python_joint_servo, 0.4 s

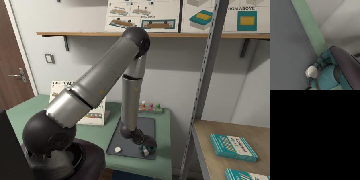R joints 34 55 3 129 15 -41 -2, 379 -206 20, 0 0 -100, 70 -71 0, 15, tips 15 25 125, 15 68 126, 6 44 70, -10 41 62, -21 39 57. Torso joints 781. Base. Camera -158 -270 612, 89 21 -40, 23 -97 1
arm.servo_j([0.586, 0.965, 0.046, 2.244, 0.262, -0.722, -0.034])
arm.gripper.move(0.015)
arm.move_thumb(0.015, 0.025, 0.125)
arm.move_index(0.015, 0.068, 0.126)
arm.move_middle(0.006, 0.044, 0.070)
arm.move_ring(-0.010, 0.041, 0.062)
arm.move_little(-0.021, 0.039, 0.057)
torso.move(0.781)
base.move(0.000, 0.000, 0.000)

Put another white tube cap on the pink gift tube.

arm.servo_j([0.578, 0.939, 0.046, 2.249, 0.273, -0.702, -0.039])
arm.gripper.move(0.001)
arm.move_thumb(0.015, 0.032, 0.124)
arm.move_index(0.016, 0.061, 0.124)
arm.move_middle(0.007, 0.044, 0.067)
arm.move_ring(-0.010, 0.041, 0.059)
arm.move_little(-0.021, 0.041, 0.053)
